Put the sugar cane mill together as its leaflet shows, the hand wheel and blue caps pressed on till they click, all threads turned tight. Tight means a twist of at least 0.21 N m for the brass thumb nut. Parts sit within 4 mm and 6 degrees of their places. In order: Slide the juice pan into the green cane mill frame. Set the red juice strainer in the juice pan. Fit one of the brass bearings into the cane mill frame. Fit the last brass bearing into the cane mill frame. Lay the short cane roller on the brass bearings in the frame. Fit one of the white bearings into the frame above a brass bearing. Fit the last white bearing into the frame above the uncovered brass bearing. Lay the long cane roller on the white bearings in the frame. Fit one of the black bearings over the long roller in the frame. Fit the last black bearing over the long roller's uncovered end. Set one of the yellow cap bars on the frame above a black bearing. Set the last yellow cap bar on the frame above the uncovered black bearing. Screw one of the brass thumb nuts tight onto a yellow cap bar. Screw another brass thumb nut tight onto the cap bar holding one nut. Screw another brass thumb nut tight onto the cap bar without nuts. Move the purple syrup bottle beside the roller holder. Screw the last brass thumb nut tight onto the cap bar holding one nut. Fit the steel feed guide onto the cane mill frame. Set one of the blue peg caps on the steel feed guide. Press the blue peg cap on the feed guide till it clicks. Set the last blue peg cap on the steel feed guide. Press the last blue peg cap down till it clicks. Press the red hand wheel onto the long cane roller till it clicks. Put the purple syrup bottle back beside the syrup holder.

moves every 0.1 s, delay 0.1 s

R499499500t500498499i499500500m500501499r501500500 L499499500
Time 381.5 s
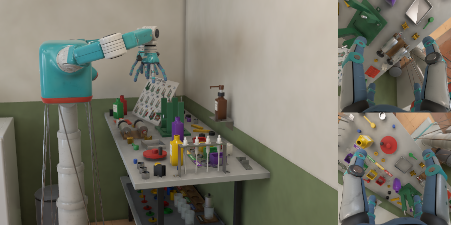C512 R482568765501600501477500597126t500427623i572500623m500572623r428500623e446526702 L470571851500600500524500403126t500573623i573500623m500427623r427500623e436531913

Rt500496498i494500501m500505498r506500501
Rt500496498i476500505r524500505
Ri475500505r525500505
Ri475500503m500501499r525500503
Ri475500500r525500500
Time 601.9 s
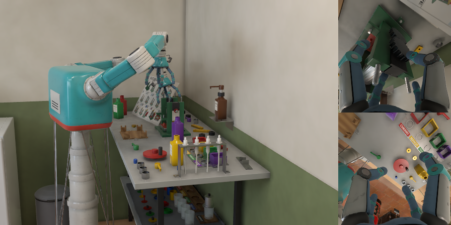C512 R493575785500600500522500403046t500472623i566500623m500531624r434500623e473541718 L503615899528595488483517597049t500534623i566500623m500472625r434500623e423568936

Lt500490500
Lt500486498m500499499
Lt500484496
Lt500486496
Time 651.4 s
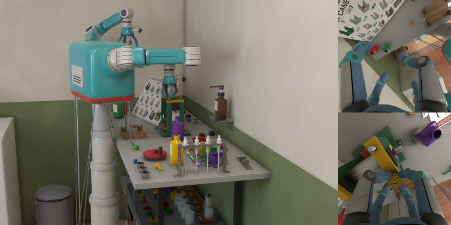C512 R504606860500600501401501486022t500483622i518500622m500518622r483500622e530543792 L437541949500600500547500412038t500525623i563500623m500473623r437500623e379522976

R499500500500557500500
R499500500500557500500
R499500500501557501500
R499500500501558501500e500502499
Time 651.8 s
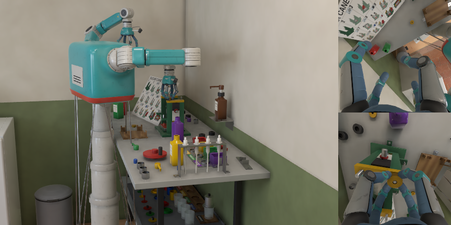C512 R504606860501600501416500555022t500483622i518500622m500518622r483500622e531545792 L437541949500600500547500412038t500525623i563500623m500473623r437500623e379522976

R499500500500558500500
R499500501500557500500
R499500500501557501500
R499500500501557501500
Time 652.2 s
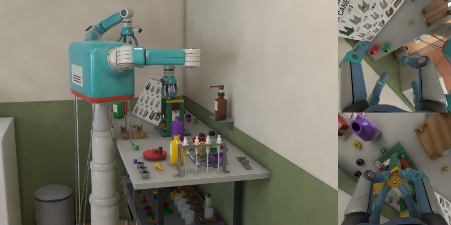C512 R504606859501600501486499599022t500483622i518500622m500518622r482500622e531546792 L437541949500600500547500412038t500525623i563500623m500473623r437500623e378521976

R499500501500556501500e500501501
R499500501500556500500
R499500500501557500500
R499500501501557500500
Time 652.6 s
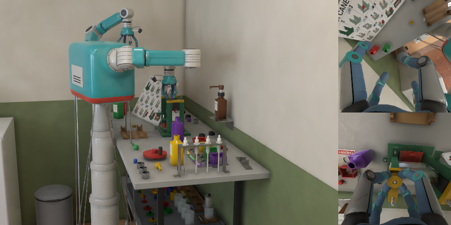C512 R504607859501600501564498577022t500483622i518500622m500518622r482500622e531546792 L437541949500600500547500412038t500525623i563500623m500473623r437500623e379522976

R500500501501557501500
R500500500501557501500
R500500500500557500500
R500500500500557500500e500501500
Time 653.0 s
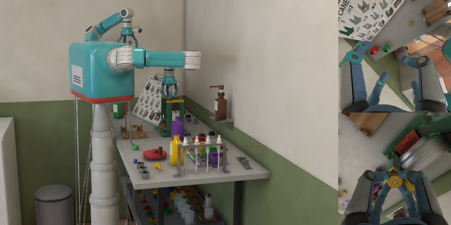C512 R504607860501600501600499504022t500483622i518500622m500518622r482500622e530549792 L437541949500600500547500412038t500525623i563500623m500473623r437500623e379522976

R500500500501557500500
R500500500501557500500
R500500500500552501500
R500500500500534501500
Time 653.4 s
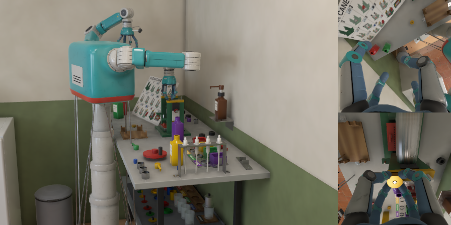C512 R504607860500600501572501431022t500483622i518500622m500518622r482500622e530550792 L437541949500600500547500412038t500525623i563500623m500473623r437500623e379522976

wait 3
Rt500508497i488500495m500488495r512500495
Rt500499500i499500500m500499500r501500500
R499500500500499500500t500498500i501500500m500501500r499500500
Rt500497500i503500500m500502500r498500500
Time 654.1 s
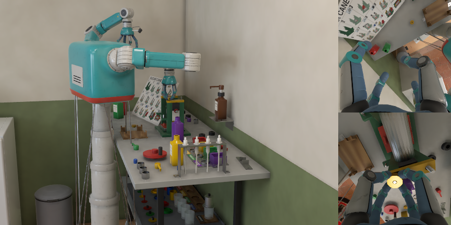C512 R504607860500600502564501423025t500481623i519500623m500520623r481500623e530550791 L437541949500600500547500412038t500525623i563500623m500473623r437500623e379522976

R499500500500499500500t500497500i503500500m500503500r497500500
R500499500500495500500t500494500i507500500m500506500r494500500
R500499499500476499500t500494500m500507500r493500500
R499498499500455499500m500505500
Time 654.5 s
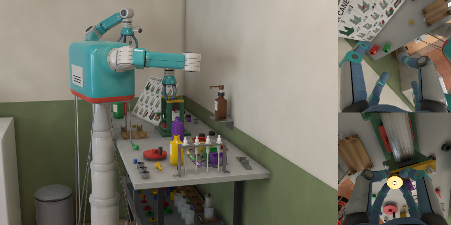C512 R504607860500600501569501428033t500477623i523500623m500523623r477500623e530550791 L437541949500600500547500412038t500525623i563500623m500473623r437500623e379522976

R499498500500445499500e500492502
R499498500500445500500
R499498499500444500500
R500499499500444499500
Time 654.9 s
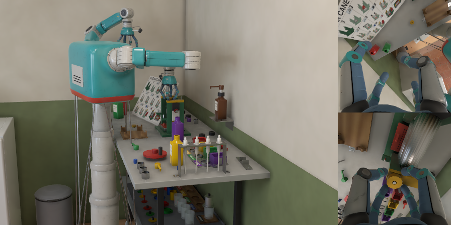C512 R504607860500600502600500499040t500474623i527500623m500527623r473500623e530548792 L437541949500600500547500412038t500525623i563500623m500473623r437500623e379522976

R500499500500444499500t500499500
R500498500499444499500
R499498500499444499500
R499498499500443500500
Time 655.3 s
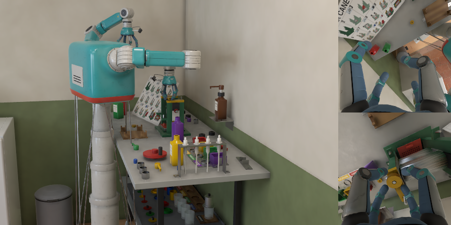C512 R504607860501600501568498574041t500473623i527500623m500527623r473500623e530547792 L437541949500600500547500412038t500525623i563500623m500473623r437500623e379522976

R499499499500443500500
R499499499500444499500e500493501
R499498500500444499500
R500498500499443500500
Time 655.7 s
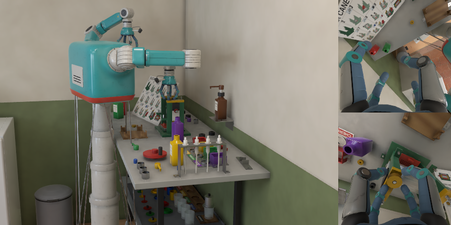C512 R504607860501600502490498600041t500473623i527500623m500527623r473500623e531545792 L437541949500600500547500412038t500525623i563500623m500473623r437500623e379522976

R500498500499444500500
R499498499500444499500
R499498500500444499500
R499499500500444500500
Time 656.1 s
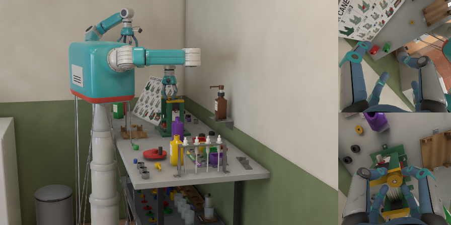C512 R504606860501600501420500560041t500473623i527500623m500527623r473500623e530544792 L437541949500600500547500412038t500525623i563500623m500473623r437500623e379522976

R499499500500444500500
R500499499500444499500e500496500
R499498499500443499500
R499498499500443500500
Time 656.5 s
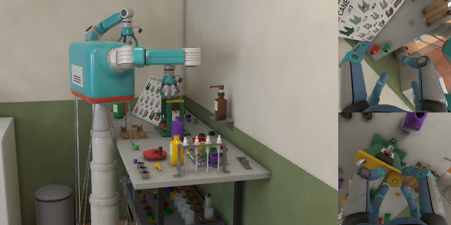C512 R504606860501600501402501481041t500473623i527500623m500527623r473500623e530543792 L437541949500600500547500412038t500525623i563500623m500473623r437500623e379522976

R499499499500443500500
R500499500500444499500
R499498500500443499500
R499498500500444499500
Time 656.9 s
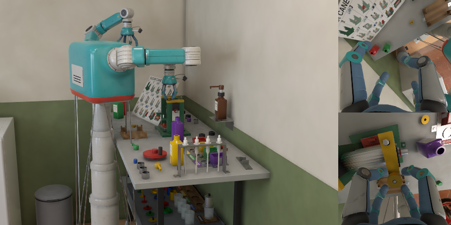C512 R504606860501600501449502414041t500473623i527500623m500527623r473500623e530543792 L437541949500600500547500412038t500525623i563500623m500473623r437500623e379522976

R499498499500443499500e499495502
R500499499500448500500
R500498500500467500500
R499499500500488500500
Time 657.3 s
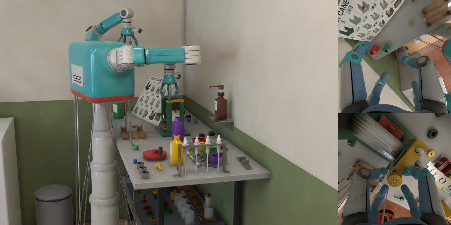C512 R504606860500600501523501403041t500473623i527500623m500527623r473500623e530542792 L437541949500600500547500412038t500525623i563500623m500473623r437500623e379522976

hold
hold
Rt500503500i496500500m500497500r503500500
R499498499500501500500m500496500r504500500
Rt500504500i496500500
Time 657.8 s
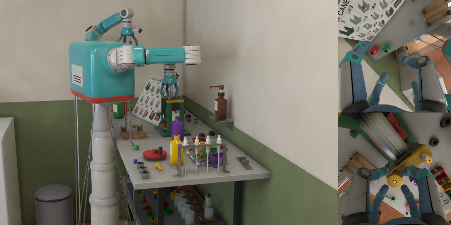C512 R504606860500600501527501404037t500475623i525500623m500526623r474500623e530542792 L437541949500600500547500412038t500525623i563500623m500473623r437500623e379522976

R499498500500501500500t500504500i496500500m500496500r504500500
R499499500500501500500i496500500m500496500r504500500
R500499500500501500500t500504500i496500500m500496500r504500500
R500499500500501500500i495500500m500496500r504500500
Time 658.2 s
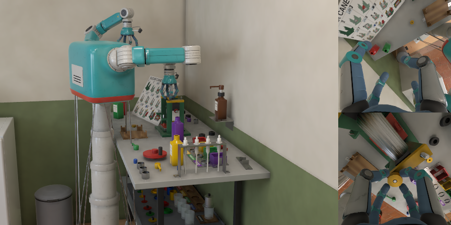C512 R504606860500600501526501404030t500478623i521500623m500522623r478500623e530542792 L437541949500600500547500412038t500525623i563500623m500473623r437500623e379522976

R499499499500505500500t500504500i495500500m500501500r504500500
R499499499500524500500t500499501i499500500m500499500r501500500
R499499499500544500500t500505498i490500495m500490496r510500496
R499499499500554500500t500511494i481500490m500480491r518500491
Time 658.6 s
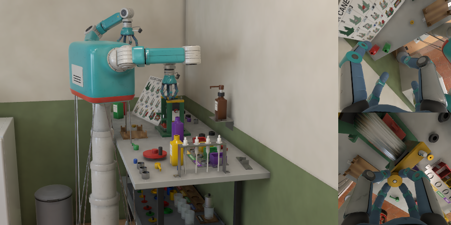C512 R504606860500600501502501400028t500480623i520500624m500522623r479500623e530542792 L437541949500600500547500412038t500525623i563500623m500473623r437500623e379522976

R499499500501556500500t500512494i481500490r518500491
R499498500501556500500m500484492e501500500
R499498500500557501500
R499498500500556501500i481500490m500483491r517500490
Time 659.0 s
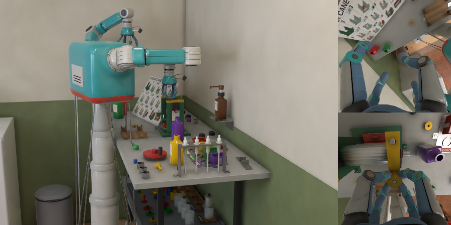C512 R504606860501600502428502431023t500482622i518500623m500518622r482500622e531543792 L437541949500600500547500412038t500525623i563500623m500473623r437500623e379522976

R499498500500556500500t500511495r517500491
R499498500500556500500t500512494i480500489m500482490r519500490e500499501
R499498500500557500500
R499498500501557500500
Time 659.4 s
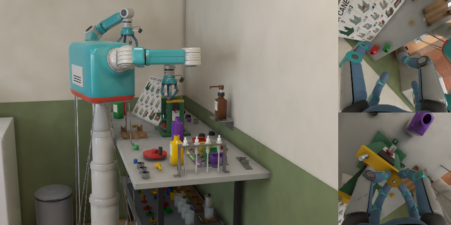C512 R504606860500600501400500507022t500482622i518500622m500518622r482500622e530544792 L437541949500600500547500412038t500525623i563500623m500473623r437500623e379522976

R499498500501557500500
R499498500500556501500
R499498500500557501500
R499498500500556500500e500498501
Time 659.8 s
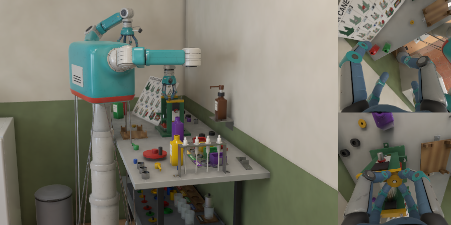C512 R504606860500600501447499585022t500482622i518500622m500518622r482500622e531545792 L437541949500600500547500412038t500525623i563500623m500473623r437500623e379522976

R499498499500556500500
R499498499501556500500i479499489m500481490r520499489
R499498499501557500500
R499498499500557501500
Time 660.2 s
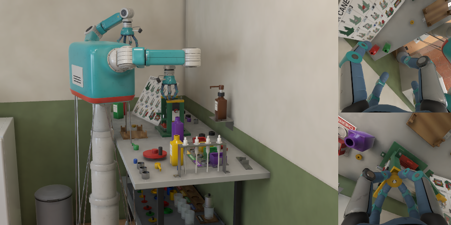C512 R504606860501600502517498599022t500482622i518500622m500518622r482500622e531546792 L437541949500600499547500412038t500525623i563500623m500473623r437500623e379522976

R499498500500557501500
R499498499500557500500
R499498499501556500500
R499498499501556500500e500500499
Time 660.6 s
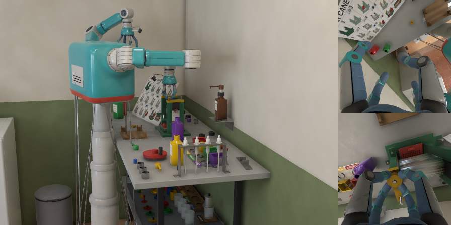C512 R504606860501600501585499553022t500482622i518500622m500518622r482500622e531547792 L437541949500600500547500412038t500525623i563500623m500473623r437500623e379522976

R499498499500556500500t500513493i478499488m500480489r521499488
R499498499500556501500i478499487r521499488
R499498499500557501500i478499487r521499488
R499498499500557500500i478499487m500479488r521499488
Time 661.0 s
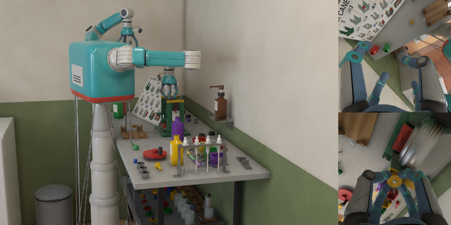C512 R504606860500600501593500463022t500482622i518500622m500518622r482500622e530549791 L437541949500600500547500412038t500525623i563500623m500473623r437500623e379522976

R499498499500552500500
R499498499501533500500e500498500
R499498499500512500500
R499498499500502500500
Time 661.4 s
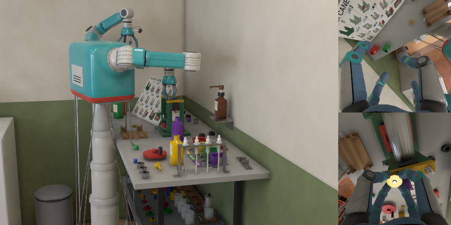C512 R504606859501600502564501423022t500482622i518500622m500518622r482500622e530549791 L437541949500600500547500412038t500525623i563500623m500473623r437500623e379522976

hold
Rt500510495i483499491m500484492r516499492
Rt500504499i494500498m500494498r506500498
R499498499500499500500t500499500i501500500m500501500r499500500
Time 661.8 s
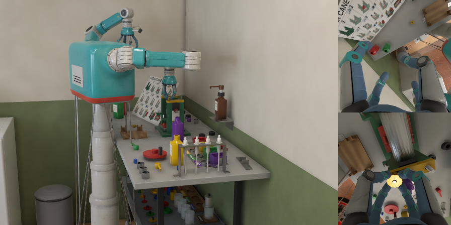C512 R504606859500600501564501423023t500482622i518500623m500518622r482500622e531549791 L437541949500600499547500412038t500525623i563500623m500473623r437500623e379522976

Rt500498500i502500500m500502500r498500500
R499499499500499500500t500497500i503500500m500503500r497500500
Rt500496500i503500500m500504500r496500500
R499499500500495500500t500494500i507500500m500506500r494500500
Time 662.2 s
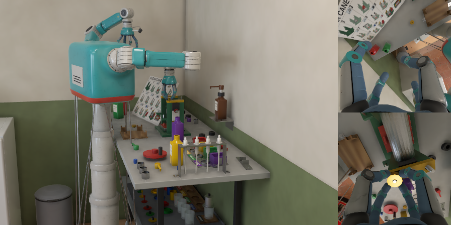C512 R504606859500600501565501424029t500478623i521500623m500521622r479500623e531549791 L437541949500600500547500412038t500525623i563500623m500473623r437500623e379522976

R499498500500476499500i506500500
R499498500500456499500m500504501r496500501
R499499500500446499500t500498501
R499499500500444500500
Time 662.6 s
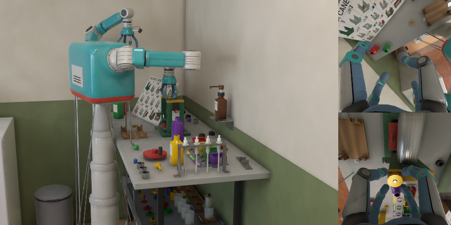C512 R504606860501600502595500468039t500473623i527500623m500526623r474500623e531548792 L437541949500600500547500412038t500525623i563500623m500473623r437500623e379522976

R500498499500443500500m500501500r499500500
R500498499500444499500
R499499500500443499500e500495501
R499499500499444499500
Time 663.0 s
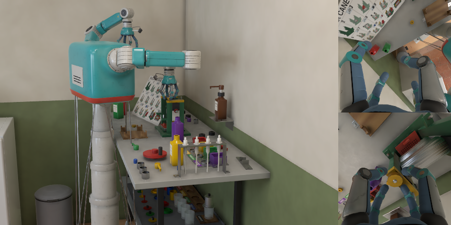C512 R504606859501600502587499550041t500473623i527500623m500527623r473500623e531547791 L437541949500600500547500412038t500525623i563500623m500473623r437500623e379522976

R499499500499444499500
R499499499500444500500
R500498499500443500500
R500499499500443500500
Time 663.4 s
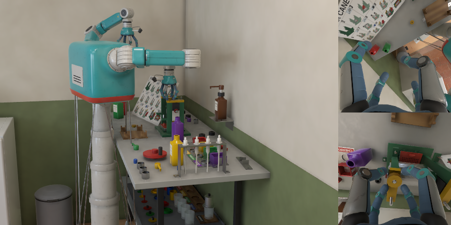C512 R504606859501600502510498599041t500473623i527500623m500527623r473500623e531546792 L437541949500600500547500412038t500525623i563500623m500473623r437500623e379522976

R499499500500443499500
R499499500500445499500e500496501
R499498500499444499500
R499498499499444499500
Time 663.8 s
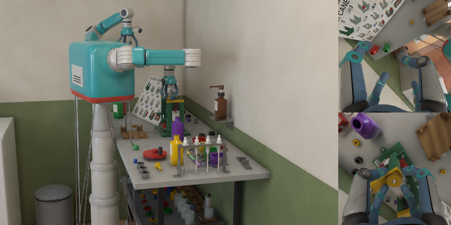C512 R504606859501600501442499581041t500473623i527500623m500527623r473500623e531545792 L437541949500600500547500412038t500525623i563500623m500473623r437500623e379522976

R499499500500444500500
R500499500500443500500
R500499499500444499500e500496500
R499499499500444499500
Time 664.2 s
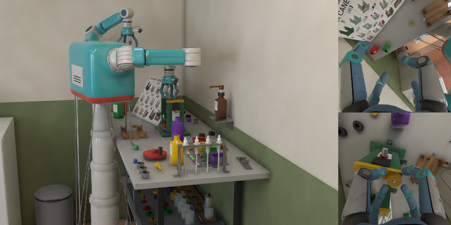C512 R504606859501600502400501501041t500473623i527500623m500527623r473500623e531544792 L437541949500600500547500412038t500525623i563500623m500473623r437500623e379522976

R499498500500444500500
R499499500500443500500
R499499500500443499500
R499499499500444499500
